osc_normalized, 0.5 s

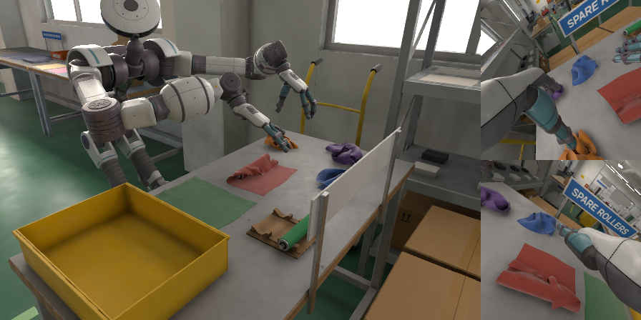R 828 16 963, 9 -1 -100, 100 -3 9, 35, tips 76 127 92, 38 176 122, 6 188 127. L 823 263 1042, -1 0 -100, -100 -7 1, 119, tips 22 14 152, 30 -130 154, 6 -130 154. Base. Camera 1516 -961 1465, -56 71 -42, 78 62 1

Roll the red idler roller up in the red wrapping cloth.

[-0.201, 0.002, -0.116, 0.000, -0.185, 0.041, 0.43, 0.003, 0.003, -0.001, -0.003, -0.003, 0.000, 0.000, 0.000, 0.000, 0.000, 0.000, 0.000, 0.000, 0.000, 0.000, -1.00, 0.000, 0.000, 0.000, 0.000, 0.000, 0.000, 0.000, 0.000, 0.000, 0.000, 0.000, 0.000]
